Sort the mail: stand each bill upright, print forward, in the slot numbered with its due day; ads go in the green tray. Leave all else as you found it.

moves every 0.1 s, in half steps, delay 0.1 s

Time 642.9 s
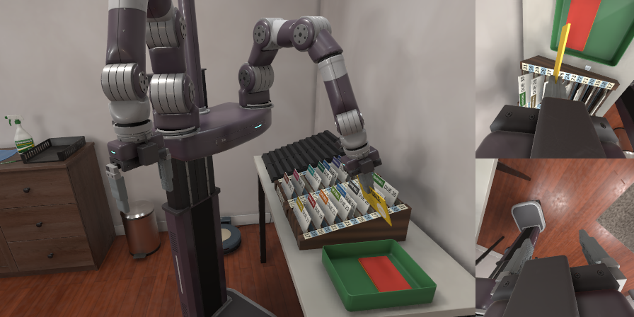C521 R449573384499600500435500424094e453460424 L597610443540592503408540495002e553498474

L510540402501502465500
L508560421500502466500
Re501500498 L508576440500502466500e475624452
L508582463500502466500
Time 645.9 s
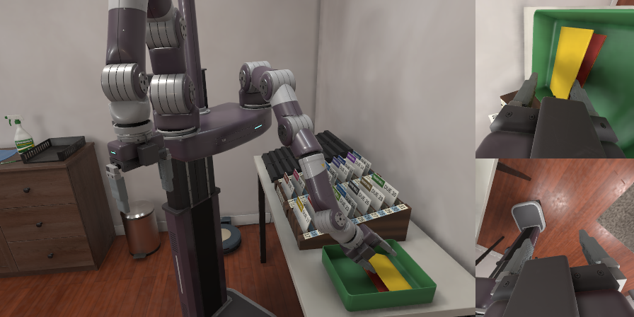C521 R449573384500600500435500424094e453459424 L599654419574567506433574495066e540563459

L472484502500500500528
L475474500
L483466501
L480446502500500500500
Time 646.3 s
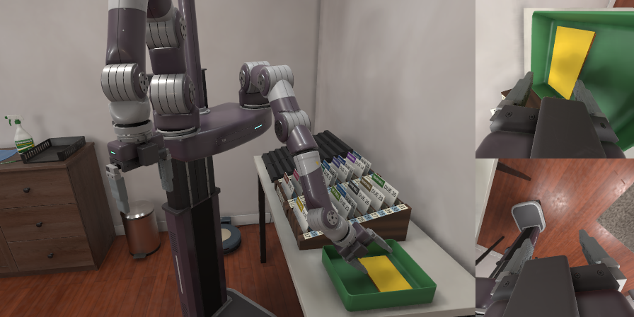C521 R449573384500600500435500424094e453459424 L594651419574567505433574495094e538559458

L472420502
L458404501
L445402502
L437420501
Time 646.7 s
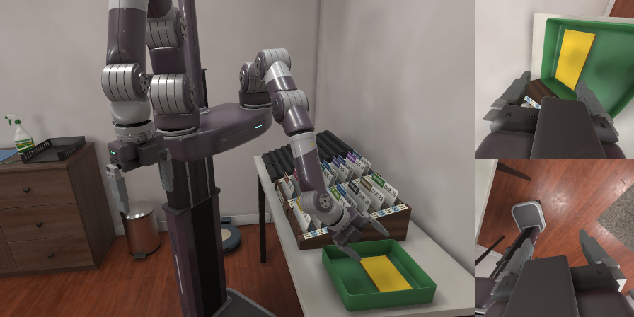C521 R449573384499600500435500424094e453459424 L588636418574567504433574495094e534542456

L431444499
L444470499
L463486499
L480496502
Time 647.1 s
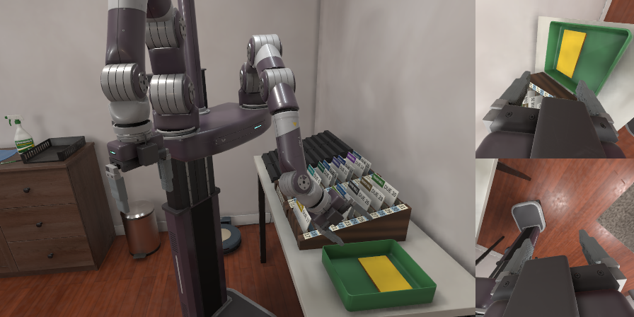C521 R449573384500600500435500424094e453459424 L575624418574567504433574495094e526529455

hold
hold
hold
hold
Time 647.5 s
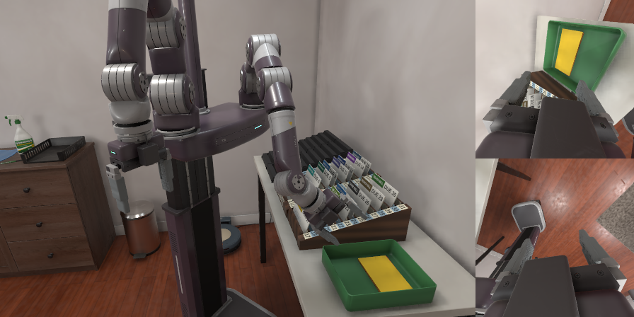C521 R449573384500600500435500424094e453459424 L572624418574567505433574495094e524529455

hold
L499498504
L500498506
hold
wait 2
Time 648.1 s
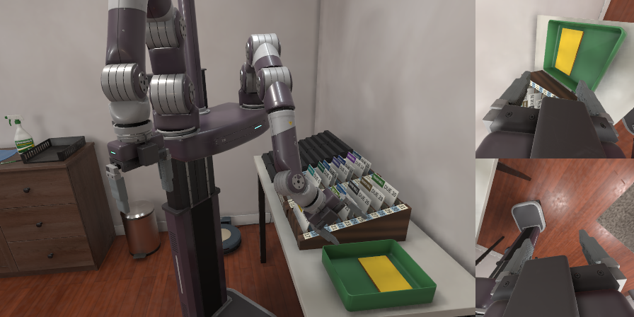C521 R449573384500600500435500424094e453459424 L572624418574567505433574495094e525529455

hold
hold
hold
hold
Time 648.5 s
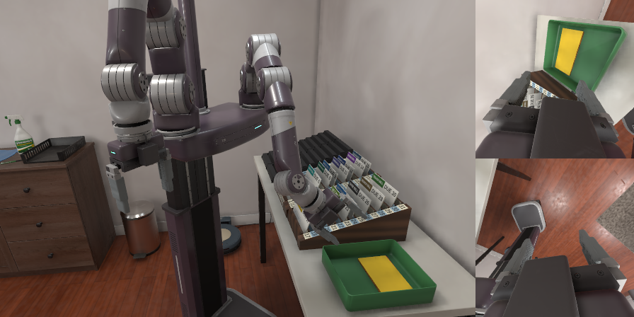C521 R449573384500600500435500424094e453459424 L572623418574567505433574495094e525529455

hold
hold
hold
hold
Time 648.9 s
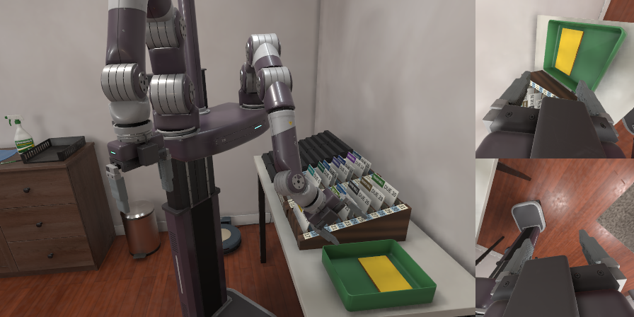C521 R449573384500600500435500424094e453459424 L572624418574567505433574495094e525529455

done
